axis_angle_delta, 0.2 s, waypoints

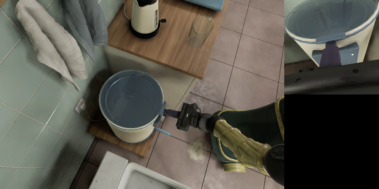R 594 -3 701, 88 -32 -35, -34 -94 1, 0. Camera 710 251 1499, -1 -38 -92, -100 -4 3

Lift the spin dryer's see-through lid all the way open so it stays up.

position: 0.0 0.0 0.9
